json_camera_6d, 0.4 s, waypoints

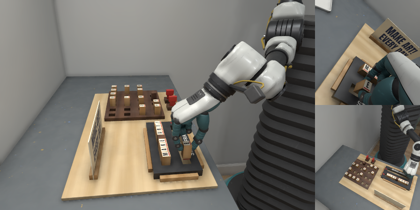R 69 97 518, -3 89 45, -99 4 -13, 7, tips 15 31 124, 16 61 125, 7 45 63, -10 43 56, -22 42 51. Base. Camera 387, 3 -89 -45
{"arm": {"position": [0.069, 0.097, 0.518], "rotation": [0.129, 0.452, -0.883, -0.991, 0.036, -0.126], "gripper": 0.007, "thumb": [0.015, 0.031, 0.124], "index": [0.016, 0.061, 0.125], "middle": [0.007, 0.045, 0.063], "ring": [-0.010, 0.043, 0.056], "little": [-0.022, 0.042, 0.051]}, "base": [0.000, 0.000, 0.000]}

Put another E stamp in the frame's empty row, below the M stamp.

{"arm": {"position": [0.071, 0.100, 0.517], "rotation": [0.121, 0.451, -0.884, -0.992, 0.033, -0.119], "gripper": 0.000, "thumb": [0.016, 0.040, 0.121], "index": [0.017, 0.051, 0.122], "middle": [0.007, 0.045, 0.063], "ring": [-0.010, 0.043, 0.056], "little": [-0.021, 0.041, 0.052]}, "base": [0.000, 0.000, 0.001]}
